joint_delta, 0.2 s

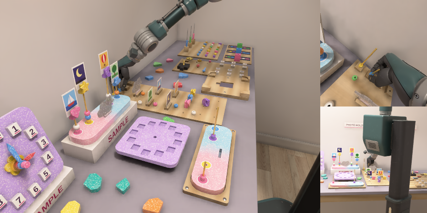R joints 75 54 -113 62 56 -24 68, 643 -437 860, 6 6 -100, 91 -40 3, 2, tips 15 35 124, 17 58 125, 7 44 68, -10 40 61, -21 40 54. Torso joints 801. Base. Camera 669 381 1255, -20 -83 -52, -97 23 1

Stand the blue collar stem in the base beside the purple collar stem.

R503502500504500497499499t501509497i501491497m500500498r500500498l500500498 B500500500
